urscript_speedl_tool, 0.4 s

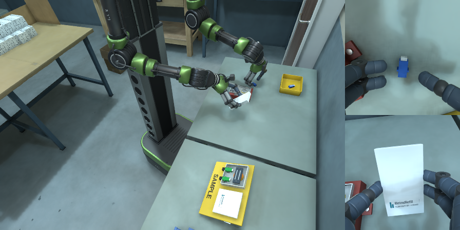R 237 683 679, 69 64 -33, -42 0 -91, 51, tips 0 -34 145, 12 34 146, -12 34 146. L 380 762 886, 0 100 0, 85 0 53, 40, tips 0 29 130, 12 -28 131, -12 -28 131. Base. Camera 781, -8 74 67, 99 11 0

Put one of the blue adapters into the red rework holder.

speedl(in_tool([0.000, 0.000, 0.001, 0.00, 0.00, 0.00]), a=5) # right
rq_move(181) # right
set_thumb([0.000, 0.000, 0.000]) # right
set_index([0.000, 0.000, 0.000]) # right
set_middle([0.000, 0.000, 0.000]) # right
speedl(in_tool([0.000, 0.001, 0.028, 0.00, 0.00, 0.00]), a=5) # left
rq_move(175) # left
set_thumb([0.000, 0.000, 0.000]) # left
set_index([0.000, 0.000, 0.000]) # left
set_middle([0.000, 0.000, 0.000]) # left
set_base([0.000, 0.000, 0.000])
